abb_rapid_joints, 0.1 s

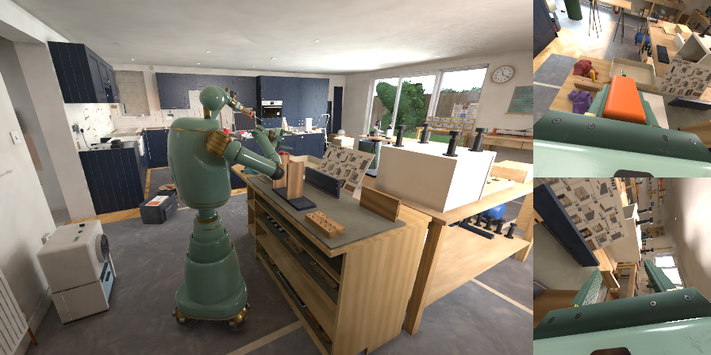R joints 63 12 -56 122 50 -160 35, 528 -111 1204, 91 -32 -25, 25 -5 97, 75. L joints 54 79 3 108 109 -102 47, 468 491 1357, 87 0 -49, -2 -100 -2, 42. Torso joints 365. Base. Camera -184 -1251 1431, 40 86 -32, 90 -43 -1
T_ROB_R: MoveAbsJ [62.9,12.1,-56.3,121.9,50.4,-159.8,34.7], vmax, fine, tool0;
T_ROB_R: g_MoveTo 75.0;
T_ROB_L: MoveAbsJ [54.4,78.9,2.9,108.0,108.8,-102.2,47.2], vmax, fine, tool0;
T_ROB_L: g_MoveTo 41.8;
Set_torso [364.9];
Set_base [0.0,0.0,0.0];

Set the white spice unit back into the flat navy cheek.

T_ROB_R: MoveAbsJ [62.6,11.4,-56.1,121.9,50.2,-160.7,34.7], vmax, fine, tool0;
T_ROB_L: MoveAbsJ [51.8,79.2,5.8,108.0,109.0,-101.9,46.7], vmax, fine, tool0;
T_ROB_L: g_MoveTo 31.8;
Set_base [-3.8,4.5,0.6];
